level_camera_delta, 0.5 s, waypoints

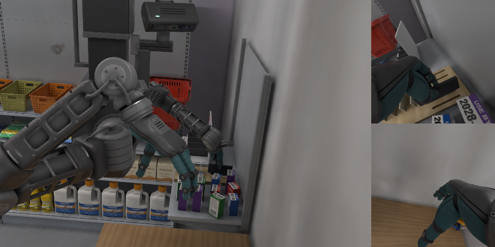R -13 389 641, 1 100 0, 90 -1 -45, 96, tips 15 -12 123, 21 106 124, 4 106 125, -13 107 122. L 223 857 1572, 21 98 -1, -5 0 -100, 3, tips 14 -39 123, 23 -57 125, 4 -57 124, -10 -40 60. Base. Camera 953, 3 38 92, 100 -7 0

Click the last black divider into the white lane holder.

R500500500 L444463576501500500497t503479491i498513495m502510495r500499497 B500500500
